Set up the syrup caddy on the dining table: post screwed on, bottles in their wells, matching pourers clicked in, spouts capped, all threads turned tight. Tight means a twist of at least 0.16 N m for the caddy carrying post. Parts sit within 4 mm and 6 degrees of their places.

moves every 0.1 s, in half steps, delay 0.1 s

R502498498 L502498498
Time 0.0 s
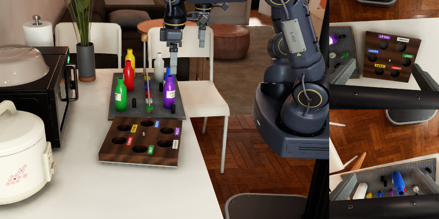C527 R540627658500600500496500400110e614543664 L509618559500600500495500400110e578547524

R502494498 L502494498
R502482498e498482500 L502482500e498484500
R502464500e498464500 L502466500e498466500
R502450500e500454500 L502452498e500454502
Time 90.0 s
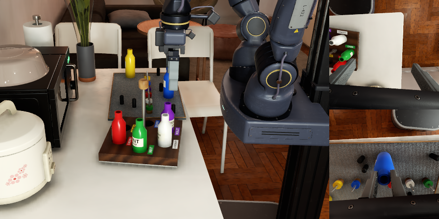C527 R508655646500600500513500401023e549529648 L505597479500600500496500400110e581522492

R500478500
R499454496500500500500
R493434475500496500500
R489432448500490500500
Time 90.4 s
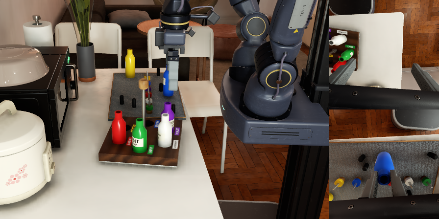C527 R507652646500600500513500401023e552528648 L505597479500600500496500400110e581522492

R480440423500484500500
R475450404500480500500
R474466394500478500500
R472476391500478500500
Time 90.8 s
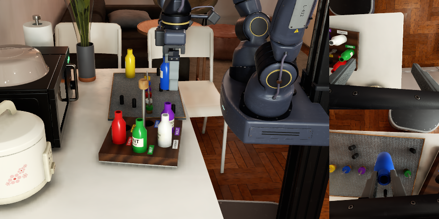C527 R504639634500600500521500402023e557524644 L506597479500600500496500400110e581522492

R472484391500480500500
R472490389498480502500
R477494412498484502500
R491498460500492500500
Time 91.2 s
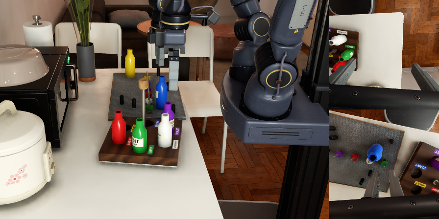C527 R497635608500600500538500407017e550525636 L505597479500600500496500400110e581522492

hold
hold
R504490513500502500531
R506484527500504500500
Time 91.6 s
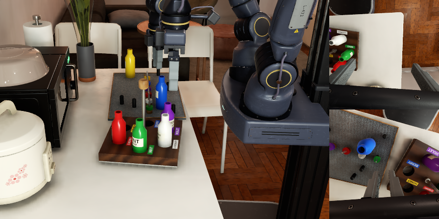C527 R496634603500600501541501409017e547526633 L506597479500600500496500400110e581522492

R512498548500508500500
R516518563498510500500
R516534563498512500500
R515542556500512500500
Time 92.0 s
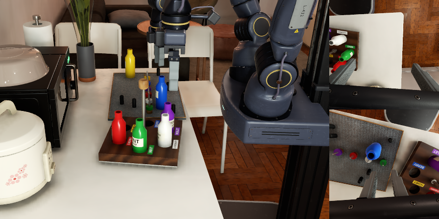C527 R497635611500600500536500407034e551525637 L506597479500600500496500400110e581522492

R511540538
R507534521500504502500
R505520509
hold
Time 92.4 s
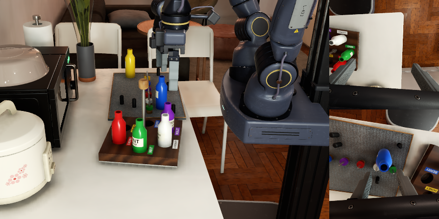C527 R499643620500600500531500405048e549527640 L505597479500600500496500400110e581522492

hold
hold
R502516498
R503534496
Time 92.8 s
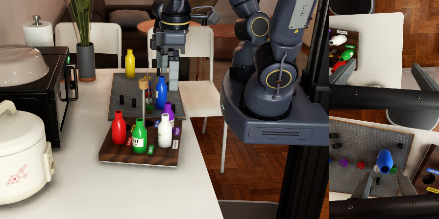C527 R500644620500600500530500405048e548527640 L505597479500600500496500400110e581522492

R502544498
R502540500
R504530501
R502518500500500500469
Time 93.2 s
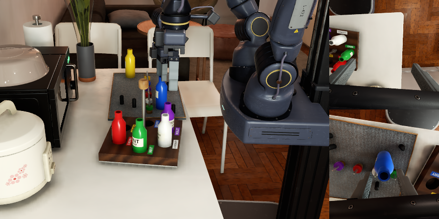C527 R500652619500600500530500405048e542530638 L505597479500600500496500400110e581522492

R502508500
R502504500
hold
hold
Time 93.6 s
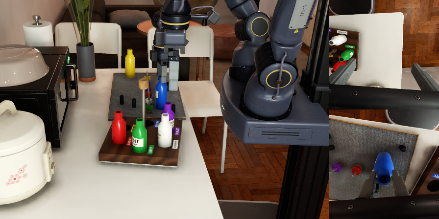C527 R500655619500600500530500405030e540531637 L505597479500600500496500400110e581522492

hold
hold
R500500500500500500494
hold
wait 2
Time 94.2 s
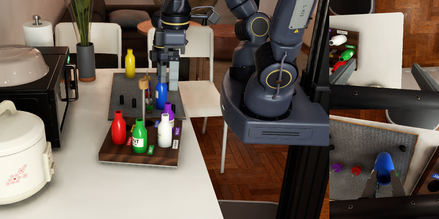C527 R500655619500600500531500405023e539531637 L506597479500600500496500400110e581522492

R502480500
R503458496
R503438478500494502500
R500430454500490500500
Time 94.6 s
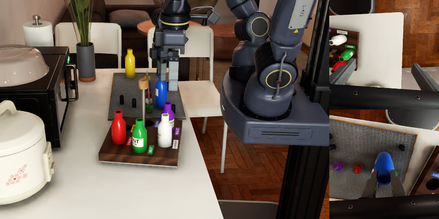C527 R500651619500600500530500405023e542529638 L505597479500600500496500400110e581522492

R496436427500486500500
R490448408500482500500
R481466399500482500500
R469478397500482500500
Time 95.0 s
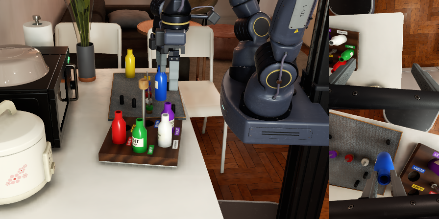C527 R499639605500600500540500408023e547526634 L506597479500600500496500400110e581522492

R463490396498482500500
R461500400498482502500
R466518411500484502500
R471534428500486502500
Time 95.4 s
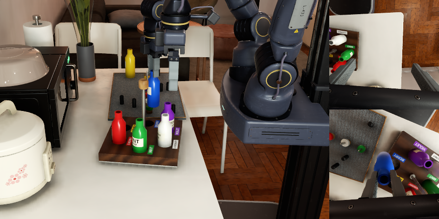C527 R491636583500600500551500414023e539530623 L505597479500600500496500400110e581522492

R484540455
R494534481
R500518498
hold
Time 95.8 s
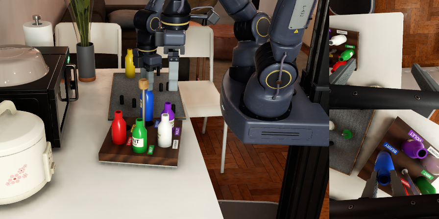C527 R487644573500600500557500418023e531535614 L505597478500600500496500400110e581522492

hold
hold
R502498502
hold
R501498504
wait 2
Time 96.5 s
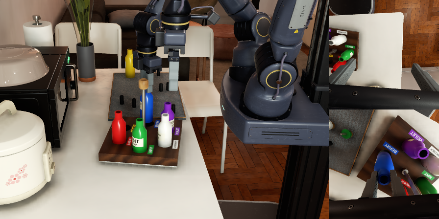C527 R487645573500600500557500418023e531536614 L505597479500600500496500400110e581522492

hold
R504504499500500498500
R504512497
R504520499
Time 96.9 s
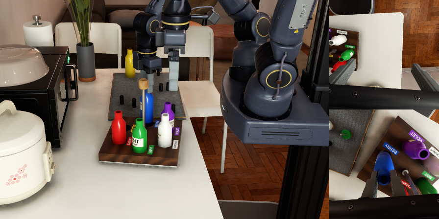C527 R487646573500600500557500418023e530536614 L505597479500600500496500400110e581522492

R502524500
R502526502
R502526502
R502522502
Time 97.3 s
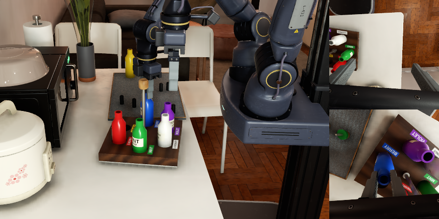C527 R487651572501600500556500417023e528539612 L505597479500600500496500400110e581522492

R502516502
R502510500
R504508501500500500513
R502502502
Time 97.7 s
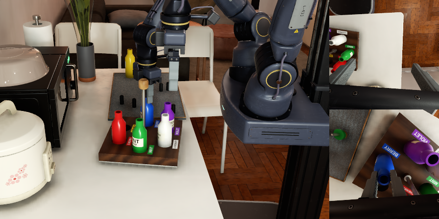C527 R487655572501600500557500418023e526540611 L505597479500600500496500400110e581522492

R502500502
hold
hold
hold
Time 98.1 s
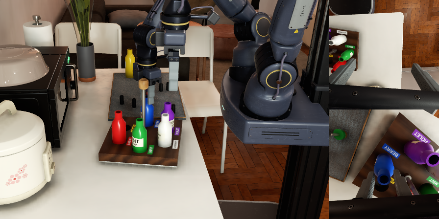C527 R487655572501600500557500418036e526541611 L505597479500600500496500400110e581522492

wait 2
R502478502
R501456506
R499440522498502500500
R494438546498504500512
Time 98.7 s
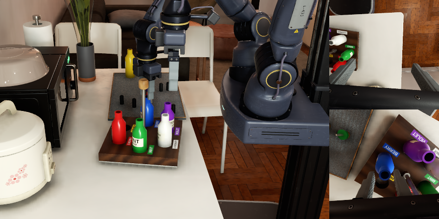C527 R487651573501600500556500417036e528539612 L505597478500600500496500400110e581522492

R486444575500508500500
R483454597500512500500
R482466607500514500500
R481476608500514500500
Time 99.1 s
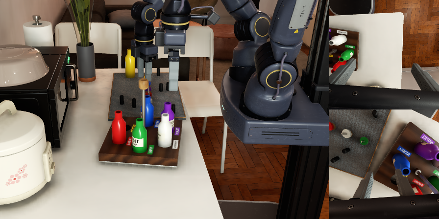C527 R484639589501600499551499414048e534533624 L505597479500600500496500400110e581522492

R481484614502514500500
R483490611502514500500
R483492611500514500500
R483496613500514500500
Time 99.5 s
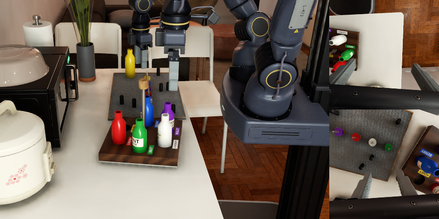C527 R480636612501600500542499409048e538531635 L505597479500600500496500400110e581522492

R481498614500514500500
R481498610500514500500
R483496611502514500500
R483494613502514502500
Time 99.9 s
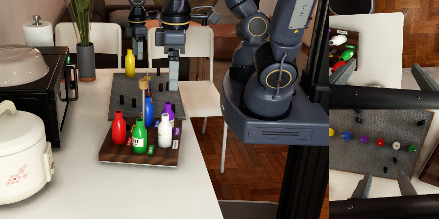C527 R475635636501600499532499405048e540533644 L505597479500600500496500400110e581522492

R481492610500512502500
R481490612500514500500
R481492608502514500500
R481492608502514500500
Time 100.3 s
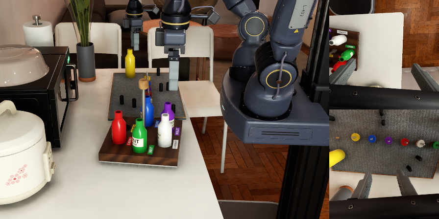C527 R471634660500600499523499403048e539536651 L505597479500600500496500400110e581522492

R479494612500514500500
R479498612500514500500
R481508610500514502500
R482518607502512502500
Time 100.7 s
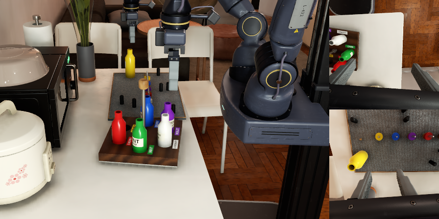C527 R467633683501600499513499401048e535543658 L505597479500600500496500400110e581522492

R483530595502510500500
R485540579
R491542551
R497534524
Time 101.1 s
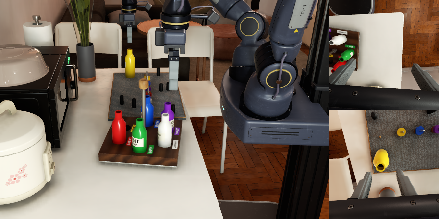C527 R463640702501600500507500400048e529555666 L505597479500600500496500400110e581522492

R499518506
hold
hold
hold
